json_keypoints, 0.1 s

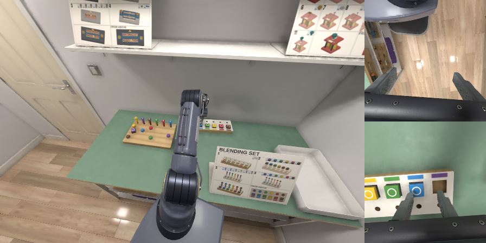R 151 -768 900, 1 -1 -100, 95 32 0, 46. L 278 208 1109, 0 0 -100, 0 100 0, 110. Base. Head -67 46. Camera 2 -77 1606, 27 -64 -72, -92 -39 0
{"right": {"points": [150.4, -767.0, 1019.7, 119.9, -779.0, 899.6, 182.2, -757.6, 899.8]}, "left": {"points": [277.9, 208.2, 1229.2, 277.8, 273.3, 1109.2, 277.8, 143.3, 1109.1]}, "base": [0.0, 0.0, 0.000], "head": [-1.171, 0.797]}

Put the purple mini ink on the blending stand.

{"right": {"points": [193.2, -742.3, 1037.7, 163.6, -756.1, 917.7, 225.0, -732.6, 917.8]}, "left": {"points": [278.0, 208.7, 1229.1, 277.9, 273.6, 1109.0, 277.9, 143.6, 1109.2]}, "head": [-1.169, 0.797]}
